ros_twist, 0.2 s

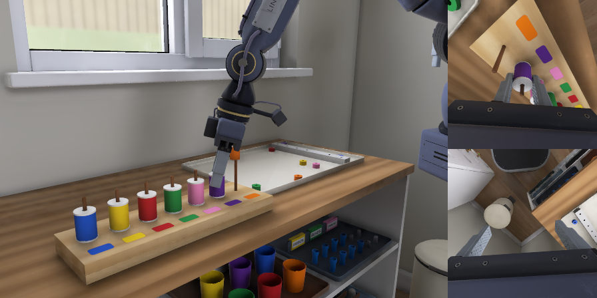R 377 -10 292, 0 0 -100, 0 100 0, 110. L 150 627 71, 1 25 -97, -100 6 0, 31. Base. Camera -527 665 289, 97 -8 -23, -8 -100 0

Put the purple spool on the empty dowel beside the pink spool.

right_twist: {linear: {x: 0.000, y: 0.000, z: 0.000}, angular: {x: 0.00, y: 0.00, z: 0.00}}
right_gripper: {position: 0.110}
left_twist: {linear: {x: 0.000, y: -0.001, z: -0.012}, angular: {x: 0.00, y: 0.00, z: 0.00}}
left_gripper: {position: 0.027}
cmd_vel: {linear: {x: 0.000, y: 0.000}, angular: {z: 0.00}}
